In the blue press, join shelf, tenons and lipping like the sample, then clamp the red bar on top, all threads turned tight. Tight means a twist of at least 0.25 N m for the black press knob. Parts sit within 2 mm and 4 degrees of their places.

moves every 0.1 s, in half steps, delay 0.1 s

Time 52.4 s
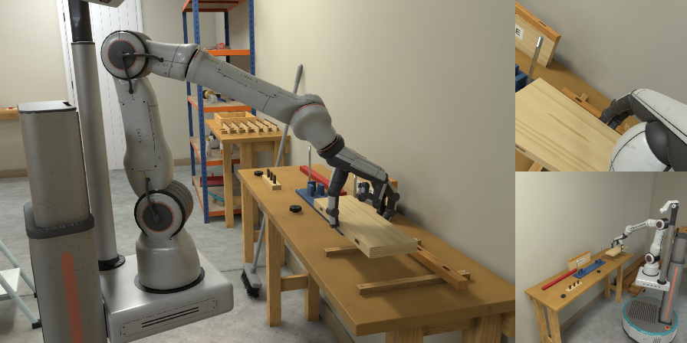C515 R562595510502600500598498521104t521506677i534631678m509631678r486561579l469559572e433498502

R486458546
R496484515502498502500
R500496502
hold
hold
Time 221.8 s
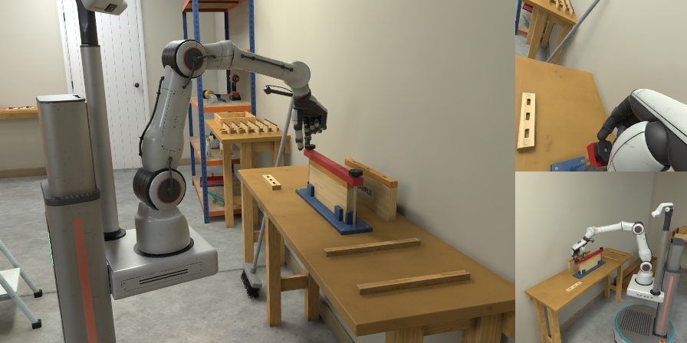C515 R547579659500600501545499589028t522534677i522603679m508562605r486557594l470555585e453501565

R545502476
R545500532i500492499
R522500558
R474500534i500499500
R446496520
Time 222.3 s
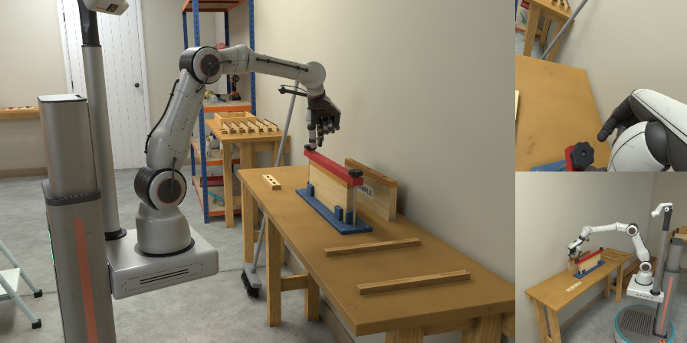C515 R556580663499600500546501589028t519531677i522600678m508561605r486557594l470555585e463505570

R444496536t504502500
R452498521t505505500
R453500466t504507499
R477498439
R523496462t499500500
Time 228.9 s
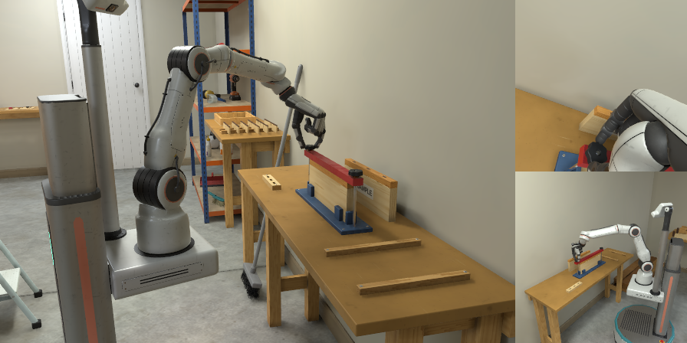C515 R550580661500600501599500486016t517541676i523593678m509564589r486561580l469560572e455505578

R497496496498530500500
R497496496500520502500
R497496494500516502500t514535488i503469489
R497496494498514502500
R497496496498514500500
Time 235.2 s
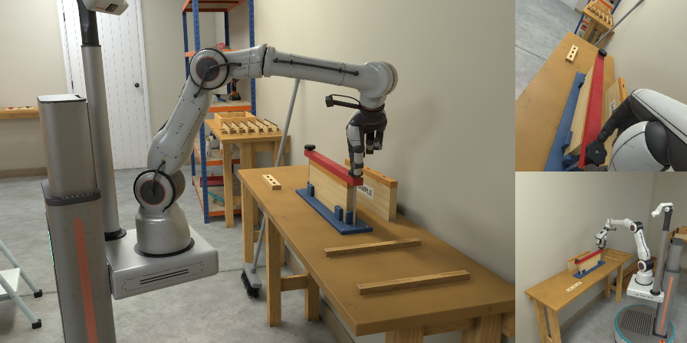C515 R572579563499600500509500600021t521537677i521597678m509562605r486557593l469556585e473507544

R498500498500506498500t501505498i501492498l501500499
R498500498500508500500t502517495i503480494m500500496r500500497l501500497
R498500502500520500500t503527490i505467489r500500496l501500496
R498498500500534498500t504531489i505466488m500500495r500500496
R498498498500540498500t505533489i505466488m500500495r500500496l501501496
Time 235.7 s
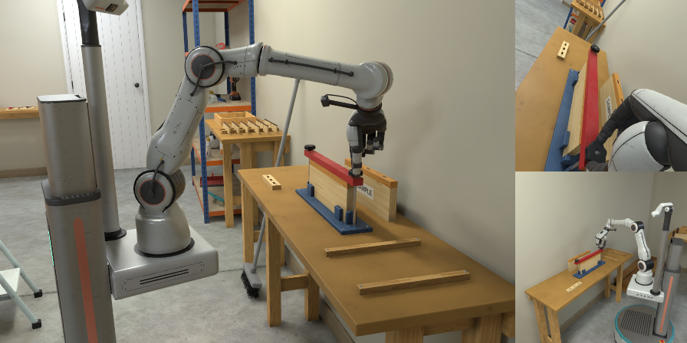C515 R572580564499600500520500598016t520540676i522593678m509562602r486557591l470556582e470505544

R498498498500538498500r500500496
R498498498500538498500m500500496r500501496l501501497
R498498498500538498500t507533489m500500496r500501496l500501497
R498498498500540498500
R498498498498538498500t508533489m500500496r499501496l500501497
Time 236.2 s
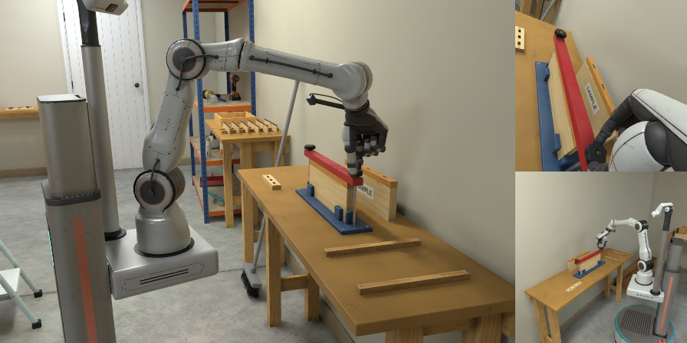C515 R572580564499600501554500584016t518541676i523593678m509562596r486558585l470557577e458501546

R498498498498538498500m500500496r499501496l500501497
R498498498500538498500
R498498498500538498500t508533489m500501497r500502498l500501498
R498496498498540498500
R498496498498540498500
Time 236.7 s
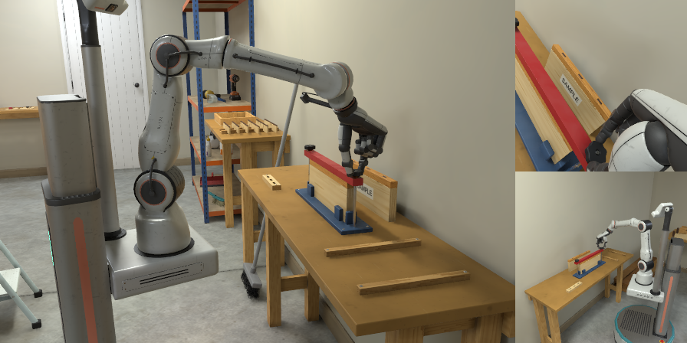C515 R572580564499600501581500559016t519541676i523593678m509563590r486559580l469559573e448498548

R498498498498540498500t509533489m500501499r499502499
R498496498498538498500
R498496498498538500500
R498496498498540500500
R498496498498540498500
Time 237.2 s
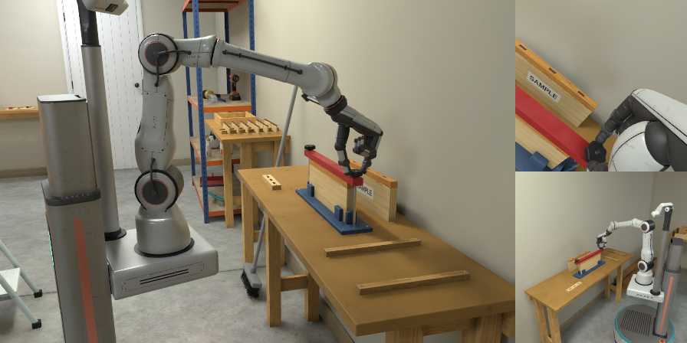C515 R572580564499600501597500526017t520541676i523593678m509564589r485561579l469560572e440498549

R498496498498538498500
R498496498498538500500
R498496498498540500500
R498496498498540500500
R498496498500540500500t510533489i503467488
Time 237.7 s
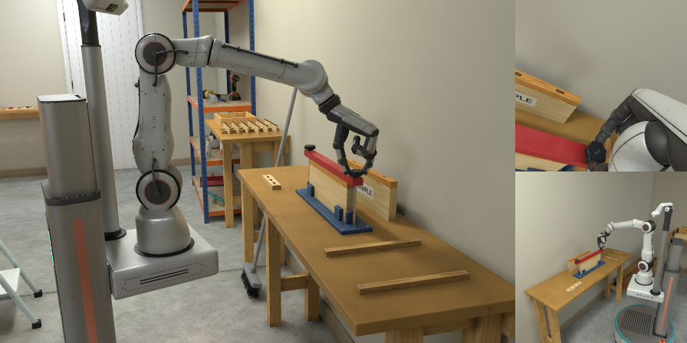C515 R572580564500600501599500489017t519541676i524593678m509564589r485561579l469560572e438497550

R498496498500540500500
R498496498498540500500t512534488
R498496498498542500500
R498496498498542500500
R498496498498538502500
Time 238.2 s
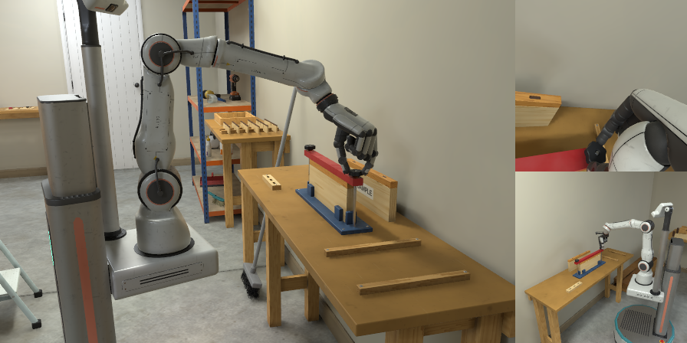C515 R572580564501600501589500454017t518541676i521592678m509564588r485561579l469560572e441498551

R498496498500530502500t513534489i505469489
R496496499500520500500
R496496499498516500500
R498498498500516502500t515534488
R498498498500516502500
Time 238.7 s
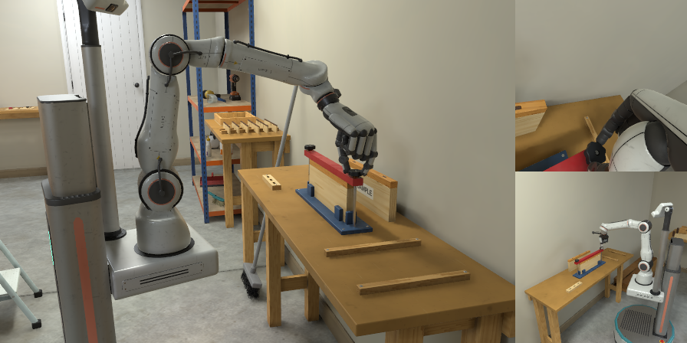C515 R572580563501600500576499435017t517541676i522592678m509564588r485561579l469560572e445498553

R498498498500494500500
R498498500500490498500
Rt516534488
hold
hold
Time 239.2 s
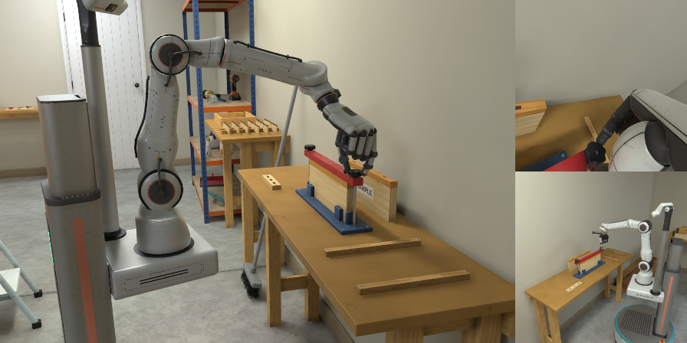C515 R572580563501600500577499436017t519540676i521592678m509564588r485561579l469560572e445498552

R498496500t509519495i503482495
Rt501502500i500498500
R498494500t500499500i500501500
R500490500t500499500i499501500
R498480498t501498499i500501499
R496466499t500498500i500502500
R490452499500496500500t501492500i500507500m500500503r500499502l500499502
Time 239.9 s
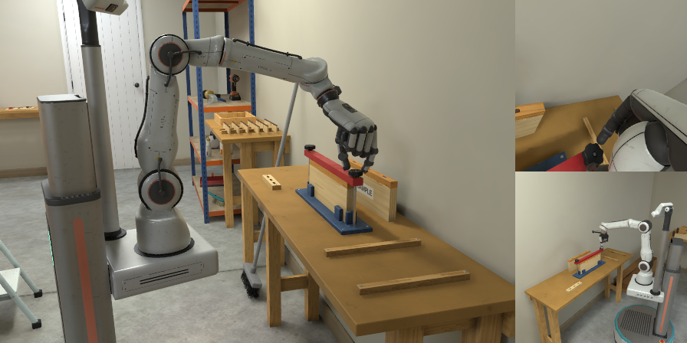C515 R572576563501600501576499435020t518538676i521595678m509564588r485561579l469560572e445498552

R478440501498490502500t502488500i500512500m500499508r500497509l501497507
R452438503498480502500t502484500i500516500m500499508r500498506l500498505
R426440504500472500500t502488500m499500508r501496506l501498507
R414446504500468500500i500506500m499500508r500497505l501499506
R412450506500466502500m500499507r500498505
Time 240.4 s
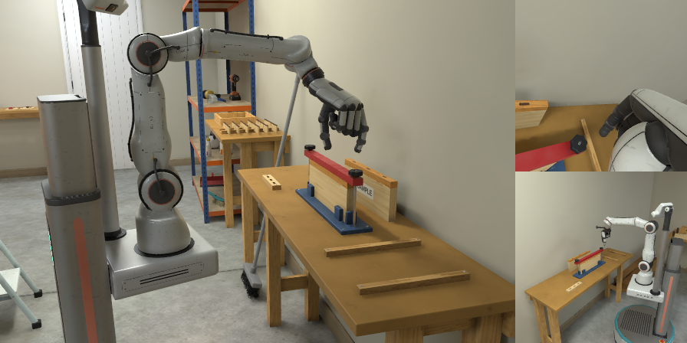C515 R560561564501600500586499449046t521521676i521612678m509563598r486557588l469556580e432497549

R414456506501468504500m500499505
R416464506501470504500r500501502l501500501
R434488505501478504500r500501502
R460512503501486504500m500500501r500501502
R484516500
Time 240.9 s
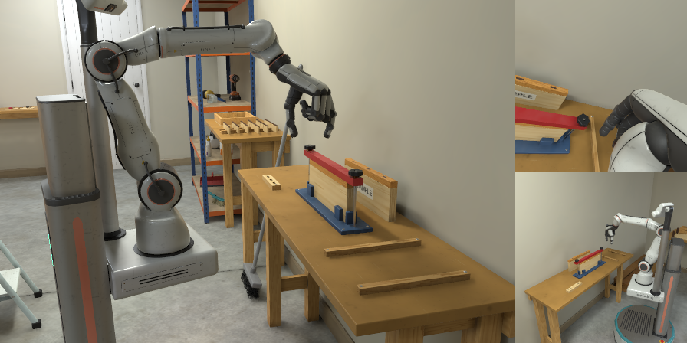C515 R538553566501600499596499473047t521519676i521613678m509562605r486557593l470556584e408501542

hold
R500502500
hold
hold
hold
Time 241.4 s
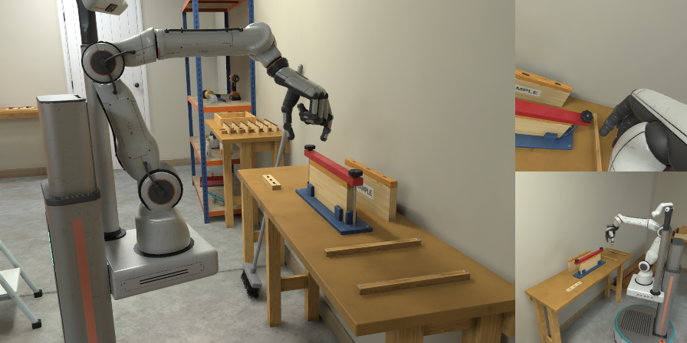C515 R537555566500600500597500475047t521519676i521613678m509562605r486557593l470556584e406502541

hold
hold
hold
hold
hold
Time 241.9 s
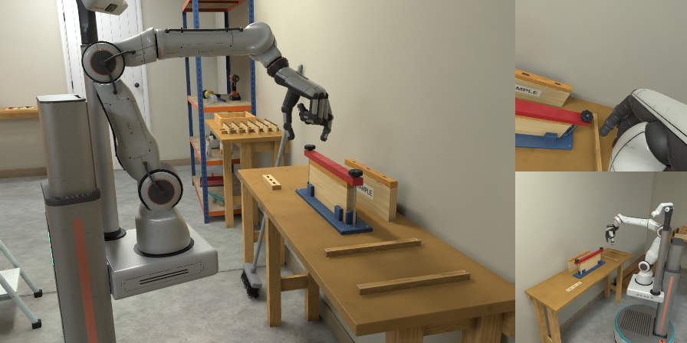C515 R537555566499600500597500475047t521519676i521613678m509562605r486557593l470556584e406502541

done
